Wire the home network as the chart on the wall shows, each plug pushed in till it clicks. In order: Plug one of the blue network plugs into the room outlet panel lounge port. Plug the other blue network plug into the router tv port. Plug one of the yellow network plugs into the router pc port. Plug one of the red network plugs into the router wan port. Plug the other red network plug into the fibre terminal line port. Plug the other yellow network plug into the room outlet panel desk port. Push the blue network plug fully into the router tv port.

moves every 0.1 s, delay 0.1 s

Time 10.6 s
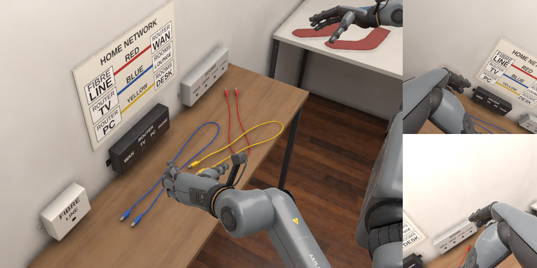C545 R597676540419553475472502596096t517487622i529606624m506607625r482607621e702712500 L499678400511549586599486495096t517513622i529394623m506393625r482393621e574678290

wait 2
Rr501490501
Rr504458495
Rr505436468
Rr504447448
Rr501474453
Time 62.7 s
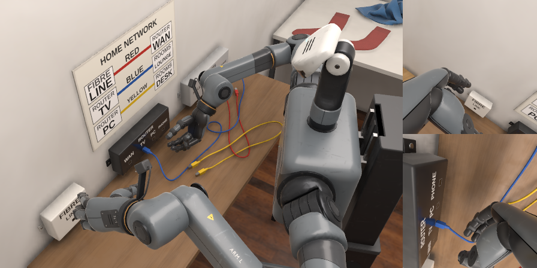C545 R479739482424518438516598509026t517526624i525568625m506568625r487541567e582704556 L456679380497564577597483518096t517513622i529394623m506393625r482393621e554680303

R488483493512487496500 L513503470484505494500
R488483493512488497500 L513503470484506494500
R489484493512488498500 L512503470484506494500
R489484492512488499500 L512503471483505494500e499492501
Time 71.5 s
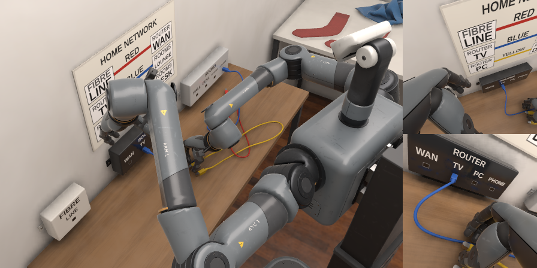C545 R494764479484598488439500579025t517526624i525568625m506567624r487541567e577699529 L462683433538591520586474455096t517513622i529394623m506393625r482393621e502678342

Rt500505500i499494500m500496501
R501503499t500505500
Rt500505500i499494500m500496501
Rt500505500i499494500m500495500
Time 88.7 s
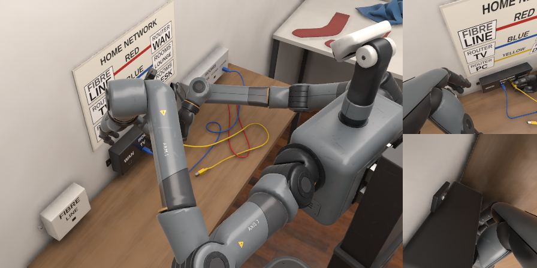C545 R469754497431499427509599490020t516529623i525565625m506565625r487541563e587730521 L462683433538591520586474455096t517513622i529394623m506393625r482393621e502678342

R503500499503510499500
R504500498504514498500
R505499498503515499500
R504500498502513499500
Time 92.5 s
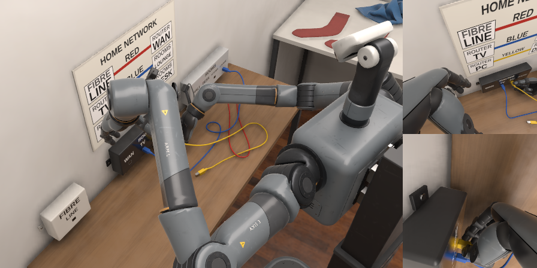C545 R469754498415506448511599494004t515536623i524556625m506557624r486542556e594731525 L462683432537591520586474455096t517513622i529394623m506393625r482393621e502678342

hold
R494497502
R496498501
R499499500
R501500499
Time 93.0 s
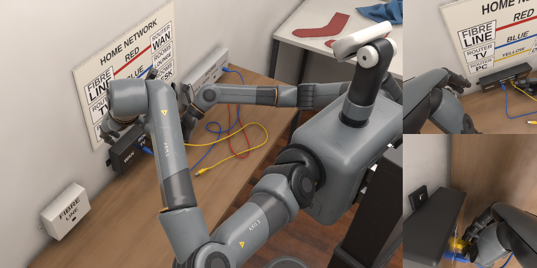C545 R469754498414506449511599494005t515535623i524556625m506556624r486542556e594732525 L462683433538591520586474455096t517513622i529394623m506393625r482393621e502678342

R502500499
R503500498
hold
hold
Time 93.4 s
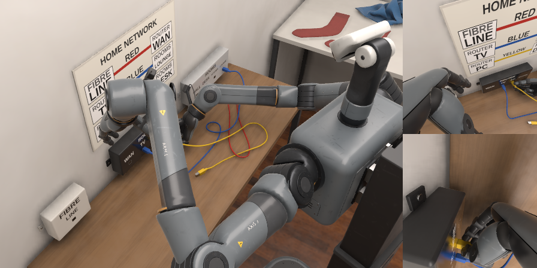C545 R469754497414506449510599494005t516535623i524556625m506556625r486542556e595732525 L461683433538591519586474455096t517513622i529394623m506393625r482393621e502678342

hold
R501500500t505535484i498479491m500483491
R499500500t505534485i498480491m500484491
Rt504525490i499487494m500490494r500500502
Rt502506497i500504499m500502498r500499505
R499499500t501493500i501509499m500511500r500496508
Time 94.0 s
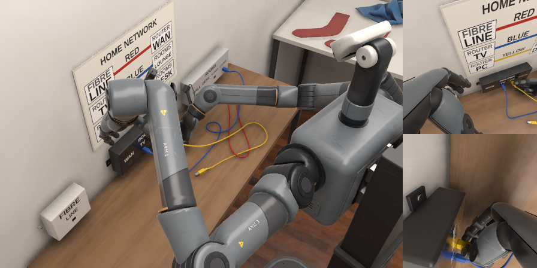C545 R469754497414506449510599494005t516535623i524556625m506556624r486542557e595732525 L462683433538591520586474455096t517513622i529394623m506393625r482393621e502678342

Rt501490500i501512500m500511500r500497507
Rt501489501i501510500m500511501r500500506
Rt500494500i500505500m500504500r500501503
Rt500499500i500500499r500501502
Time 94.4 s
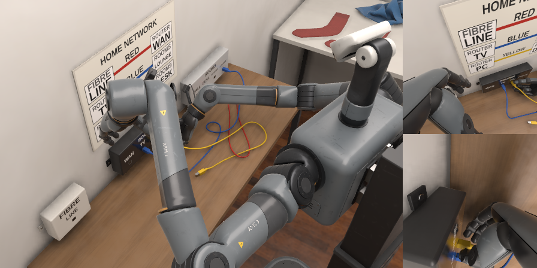C545 R469754498414506449510599494026t517526623i525568625m506569624r487540565e595732525 L462683433538591520586474455096t517513622i529394623m506393625r482393621e502678342

R501500501i500499500m500498500
R505500502
R510499504
R515498506
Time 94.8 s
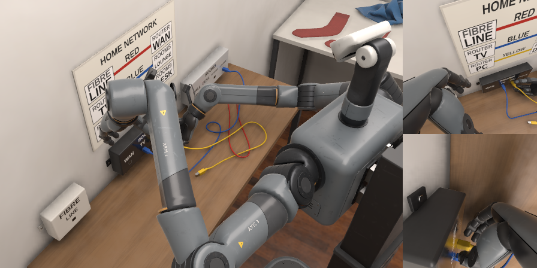C545 R470754498414506449510599494026t517526623i525568625m506567624r487540567e597732526 L462683432538591520586474455096t517513622i529394623m506393625r482393621e502678342

R518496505
R522491502
R525487498
R526483495
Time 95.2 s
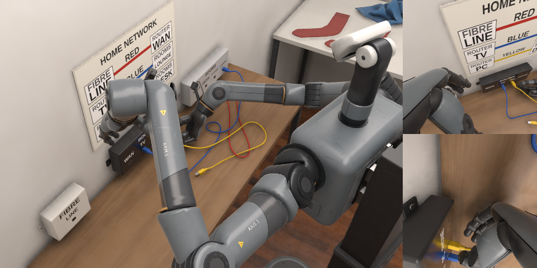C545 R479751500414506449510599494025t517526623i525568625m506567624r487540567e605733530 L462683433538591520586474455096t517513622i529394623m506393625r482393621e502678342

R526482493
R520486493
R513491495
R506495498
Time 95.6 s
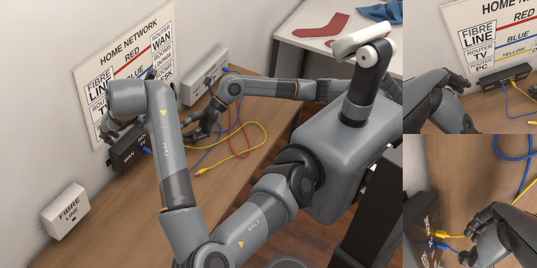C545 R488745497414506449510599494025t517526623i525568625m506567624r487540567e613732533 L462683433538591520586474455096t517513622i529394623m506393625r482393621e502678342

hold
hold
hold
R500500500
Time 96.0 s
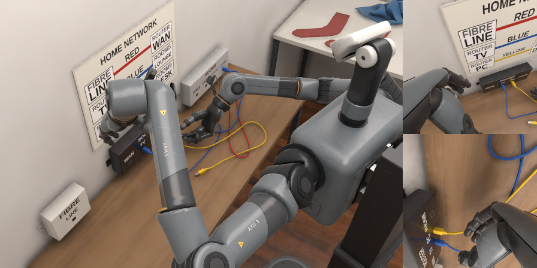C545 R489744496414506449510599494025t517526623i525568625m506567624r487540567e613732533 L462683433538591519586474455096t517513622i529394623m506393625r482393621e502678342

Lr500502500
Lr502520501
Lr504551488
Lr505563459
Lr503545449
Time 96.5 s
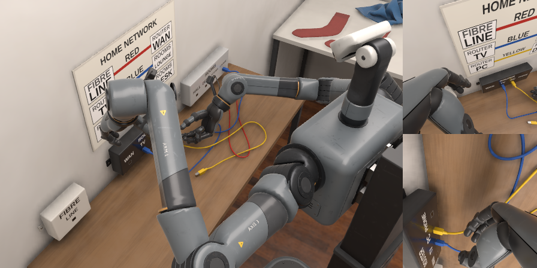C545 R489744496414506449510599494025t517526623i525568625m506567624r487540567e613732533 L462683433538591519586474455096t517513622i529394623m506393625r486443609e502678342

Lr501518461
hold
Lr500501494
R501499501 L501499502t500498501i500502501m500503500r500499496
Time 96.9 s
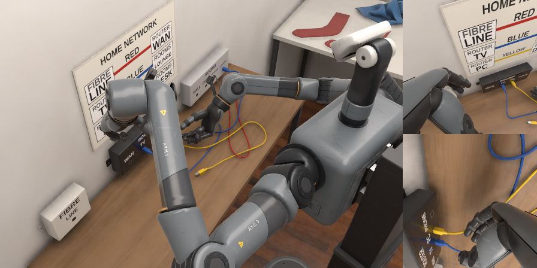C545 R489744496414506449510599494025t517526623i525568625m506567624r487540567e613732533 L462683433538591520586474455096t517513622i529394623m506393625r487461570e502678342

R509495508501500500500 L507494509502502503500t500492502i499508501m500508500
R519491516503501499500 L514488518505504506500t500489502i499511501m500512500r500499498
R528486523504501498500e524492510 L521482527508506509500t500489501i499511500m500512500
R534483528504501497500 L525479533509507511500t500488500i499511500m500512500
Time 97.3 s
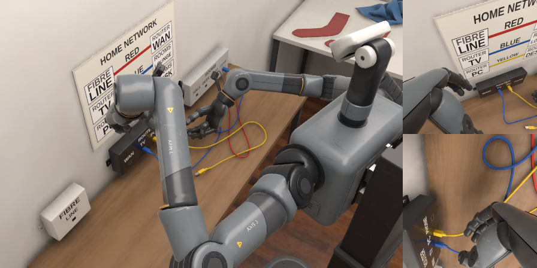C545 R496740502414509450512599498025t517526623i525568625m506567624r487540567e619729536 L467678440532592524585484449081t517503624i528405625m506404625r487459567e501678343

R536482530504501497500 L526478536510508511500t500490500i499512500m500512500
R537482531505501497500 L526477537511509511500t500489500i499512500m500512500
R537484532505500497500 L526478537512508510500t500488500i499512500m500512500
R538486532505500497500 L526478536513508510500t500489500i499512500m500512500
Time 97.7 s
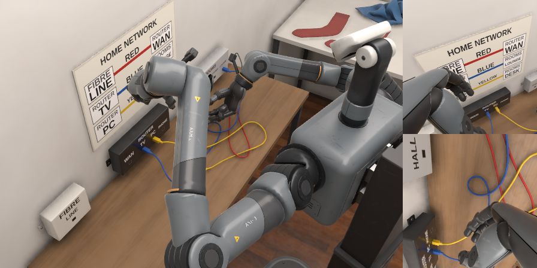C545 R512733516414516452516599504025t517526623i525568625m506567624r487540567e634722540 L477669456520592535579506439054t517490624i527419625m506419625r487460567e499674346

R539488532505501497500 L527477537513509509500t500491500i499512500m500512500
R539491533505501497500 L526477537513509509500t500491500i500505500m500507500
R539492533505501497500 L525478536514508508500t500491500i499505500m500505500
R539492533505501497500 L525478536515508507500t500498499m500502499
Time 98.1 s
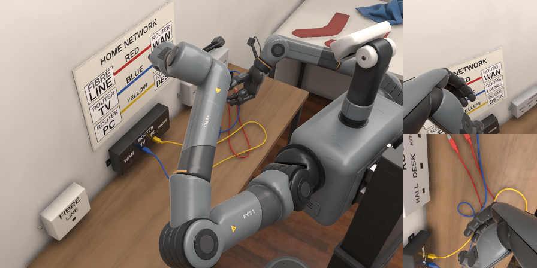C545 R529729530414524455521597511025t517526623i525568625m506567624r487540567e650714540 L489659473513586550568529432032t517478624i526429625m506430625r487460567e496668351

R540492533505501497500e534483491 L525478537515508507500t501488497i499510498m500509498r500500498
R540492534505501497500 L525478537515508507500t500498500i500501500m500502500r500501500
R539493534505501497500 L525478537515508506500t500491498i500504499m500503499r500500499
R539493533505501497500 L524478536515508506500t499503501i500496501m500497501r500500501
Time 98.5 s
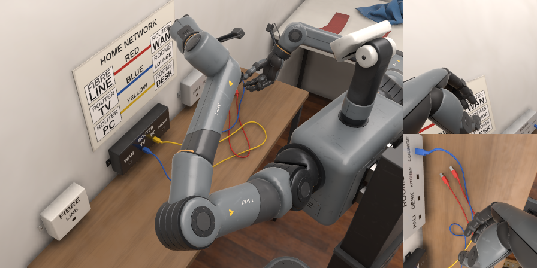C545 R547726544414531459526595518025t517526623i525568625m506567624r487540567e664706536 L500649489512575565556549433021t517472623i525435624m506434624r487460566e495660357

R539493533505502497500 L522480533515508505500t499502501
R540494533505502497500 L519483529513507503500
R539497532505501497500 L513488521510505502500i500499500e497491515
R539499532505501497500 L508492513506503501500e497496511
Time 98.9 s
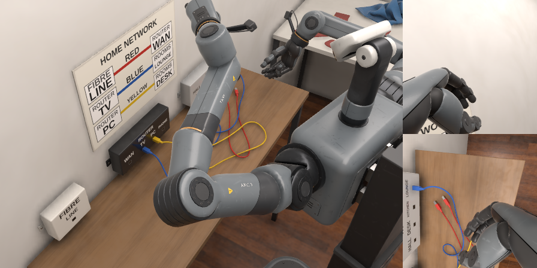C545 R564724558415538463530592525025t517526623i525568625m506567624r487540567e675698530 L508641502515563576545564438025t517474624i525432625m506433624r487460567e494653365

R540502533506501497500 L503496506503502500500
R539504532506502497500 L501498502502501500500
R536504530505502497500
R531504526504501497500
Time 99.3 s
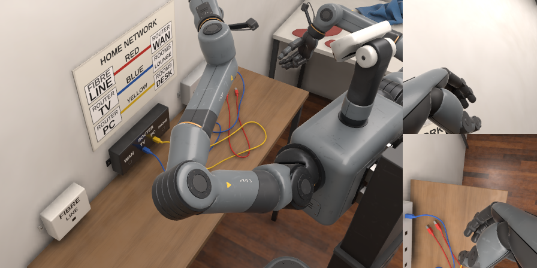C545 R581725572416544468534588531025t517526623i525568625m506567624r487540567e681697524 L510640504516561578544566439025t516474624i525432625m506433624r487460567e494652366

R523504519503501498500
R514503513502501499500
R507501506 L499500499
hold
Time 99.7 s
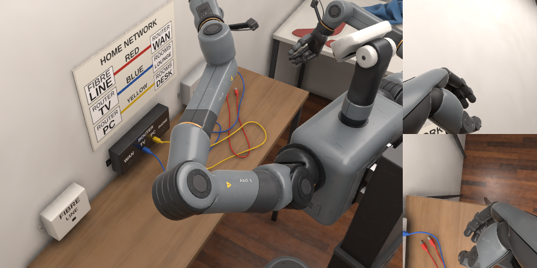C545 R588726578417546470536587534025t517526623i525568625m506567624r487540567e682697522 L509640504516561578544566439025t516474624i525432625m506433624r487460567e494653366

hold
hold
B501500500
B510500500
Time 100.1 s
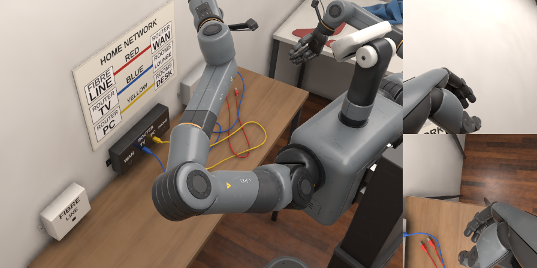C545 R588726578417547470536587534025t517526623i525568625m506567624r487540567e682697523 L509640504516561578544566439025t516474624i525432625m506433624r487460567e494653366

B524500500
B535500500
B535500501
B526500501
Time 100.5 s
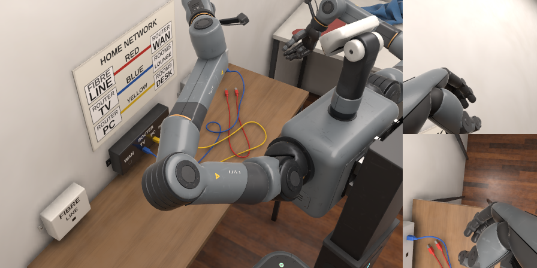C545 R579726587417547470537587534025t517526623i525568625m506567624r487540567e674697532 L500640513516561578545566439025t516474624i525432625m506433624r487460567e485653375

B511500497
B501500484
B498500466
R505498498 L506497497 B499500453
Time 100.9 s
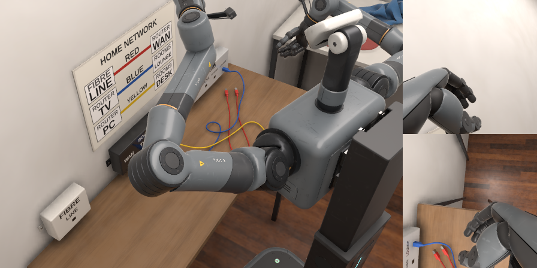C545 R584725588415547474538587532025t517526623i525568625m506567624r487540567e676697530 L503639517519561577542566438025t516474624i525432625m506433624r487460567e481653382

L499502506 B500500454
R498503505 B500500468
R498500501
R498497496 L499498494
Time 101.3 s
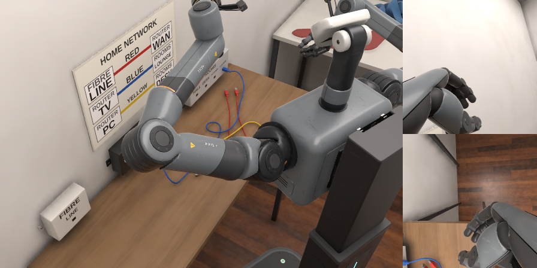C545 R600727590413546482541587528025t517526623i525568625m506567624r487540567e686697521 L512640529527561574535566433025t516474624i525432625m506433624r487460567e476652393

hold
hold
hold
hold
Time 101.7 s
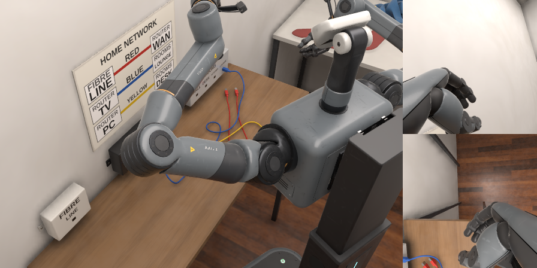C545 R598726589413547482541587529025t517526623i525568625m506567624r487540567e685697521 L511640526526561575536566434025t516474624i525432625m506433624r487460567e477653392

hold
hold
hold
hold
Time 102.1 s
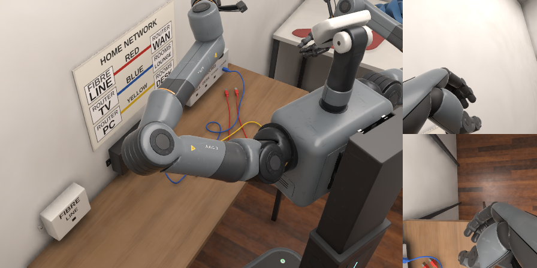C545 R599726589413547482541587529025t517526623i525568625m506567624r487540567e685697522 L511640526526561575536566434025t516474624i525432625m506433624r487460567e477653392

hold
L500499500500500501500
L499497498502501503500
L497494496503501505500
